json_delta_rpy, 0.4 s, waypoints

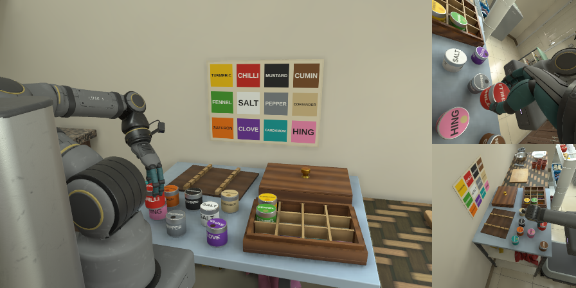R 331 64 120, 0 0 -100, -70 -71 0, 43, tips 13 11 105, 18 66 105, 4 67 106. Base. Camera -365 -323 478, 91 29 -30, 30 -95 -3

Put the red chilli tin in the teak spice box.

{"arm": {"position": {"x": 60.5, "y": -149.6, "z": 3.6}, "rotation": {"roll": -0.2, "pitch": 0.0, "yaw": 1.8}, "grip": 0.35, "thumb": {"thumb_x": 0.7, "thumb_y": 14.4, "thumb_z": -2.0}, "index": {"index_x": -0.6, "index_y": -8.4, "index_z": -1.1}, "middle": {"middle_x": 0.4, "middle_y": -6.6, "middle_z": -1.2}}, "base": {"forward": 0.1, "left": 0.0, "turn_left": 0.0}}
